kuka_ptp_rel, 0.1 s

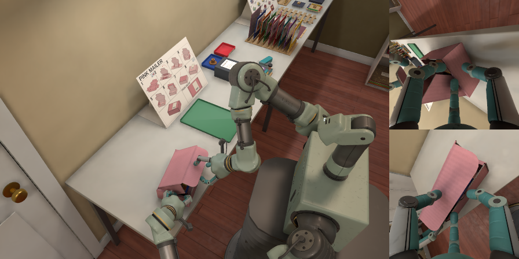R joints 127 -5 -131 138 -148 86 123, 434 -39 137, 70 -8 -71, -71 -4 -70, 56, tips 0 -36 147, 32 18 147, -31 18 147. L joints 52 43 -52 106 -110 79 122, 484 88 71, 6 -72 -69, -6 69 -72, 36, tips 0 26 147, 22 -14 147, -22 -12 146. Torso joints 265. Base. Camera 228 570 1105, 24 -62 -75, -93 -36 0

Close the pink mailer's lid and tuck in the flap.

R: PTP_REL {A1 0.82, A2 0.85, A3 0.17, A4 -0.72, A5 1.14, A6 -1.25, A7 -1.23}
L: GRIP(38.4)
